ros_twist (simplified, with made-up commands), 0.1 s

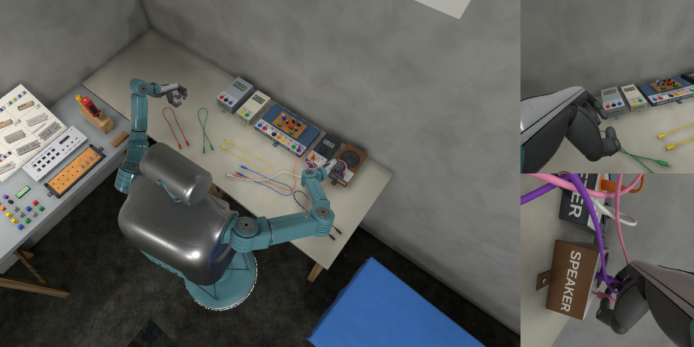R 598 -468 94, 24 -85 -47, 97 20 14, 0, tips 17 35 107, 19 56 108, 7 45 62. L 523 356 265, -1 -50 -87, -100 2 0, 9, tips 17 -30 106, 18 -64 108, 6 -43 74. Base. Camera -187 -461 1527, 38 22 -90, 45 -89 -3

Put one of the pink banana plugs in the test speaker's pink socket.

right_twist: {linear: {x: 0.000, y: 0.012, z: -0.005}, angular: {x: 0.00, y: 0.00, z: 0.00}}
right_gripper: {position: 0.000}
right_thumb: {thumb_x: 0.010, thumb_y: 0.070, thumb_z: -0.071}
right_index: {index_x: 0.020, index_y: -0.070, index_z: -0.070}
right_middle: {middle_x: 0.000, middle_y: 0.000, middle_z: 0.000}
left_twist: {linear: {x: 0.000, y: 0.000, z: 0.000}, angular: {x: 0.00, y: 0.00, z: 0.00}}
left_gripper: {position: 0.009}
left_thumb: {thumb_x: 0.000, thumb_y: 0.000, thumb_z: 0.000}
left_index: {index_x: 0.000, index_y: 0.000, index_z: 0.000}
left_middle: {middle_x: 0.000, middle_y: 0.000, middle_z: 0.000}
cmd_vel: {linear: {x: 0.000, y: 0.000}, angular: {z: 0.00}}
